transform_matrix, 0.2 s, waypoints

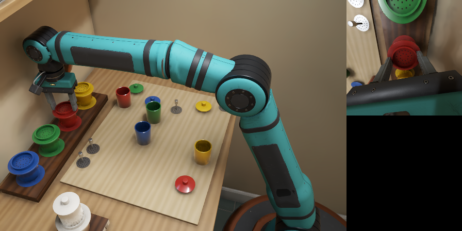R 840 237 102, 0 0 -100, 87 50 0, 59. Camera 125 653 768, 41 -60 -69, -83 -56 0
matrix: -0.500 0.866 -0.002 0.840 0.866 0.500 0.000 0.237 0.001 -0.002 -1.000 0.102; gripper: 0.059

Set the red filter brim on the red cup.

matrix: -0.499 0.866 -0.002 0.840 0.866 0.499 0.000 0.237 0.001 -0.002 -1.000 0.100; gripper: 0.072
